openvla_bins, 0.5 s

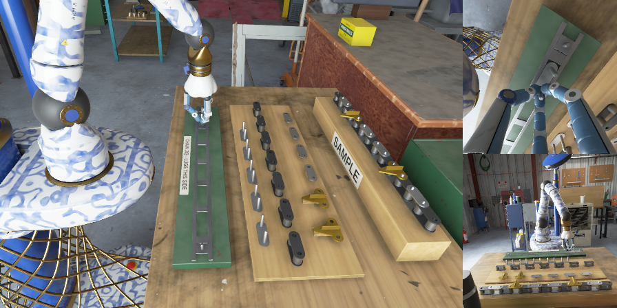R -91 -111 948, -5 75 66, 100 3 4, 3, tips 0 -8 146, 9 5 146, -9 5 146. Base. Camera 533, 5 -80 -60

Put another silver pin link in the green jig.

128 128 128 128 128 128 41 128 114 130 140 135 131 116 135 131 128 128 128
